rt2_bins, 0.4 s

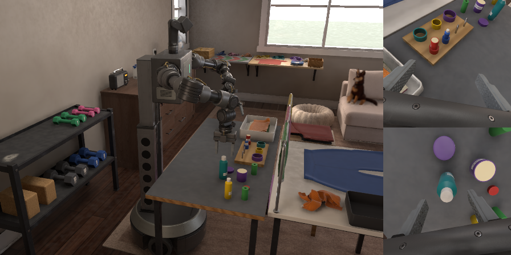R 418 -431 151, 0 0 -100, 99 -14 0, 71. L 434 113 179, 32 -71 -63, -91 -41 0, 107. Base. Camera 524 -2008 906, -16 92 -36, 98 18 1

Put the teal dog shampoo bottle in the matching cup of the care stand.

0 128 128 112 128 128 128 98 128 128 128 128 128 128 6 128 128 128
